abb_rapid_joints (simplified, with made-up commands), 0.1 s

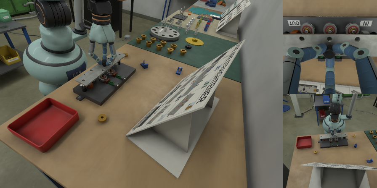R joints 14 -4 127 3 48 -77, 308 -81 99, 0 0 -100, 49 87 0, 16, tips 0 -16 145, 12 7 145, -16 10 146. Torso joints 224. Base. Camera 650 -495 423, -26 68 -68, 88 45 12
MoveAbsJ [14.3,-4.0,127.0,2.9,47.6,-76.7], v10, fine, tool0;
g_MoveTo 16.2;
Set_thumb [0.0,-15.5,145.4];
Set_index [12.1,7.1,145.4];
Set_middle [-16.1,9.8,146.1];
Set_torso [223.6];
Set_base [0.0,0.0,0.0];

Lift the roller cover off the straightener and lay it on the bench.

MoveAbsJ [13.0,-0.5,120.9,2.5,50.2,-75.1], v300, fine, tool0;
g_MoveTo 22.9;
Set_thumb [0.0,12.5,127.4];
Set_index [-20.8,-11.0,116.5];
Set_middle [18.9,-12.2,116.1];
Set_base [-0.1,0.0,0.0];
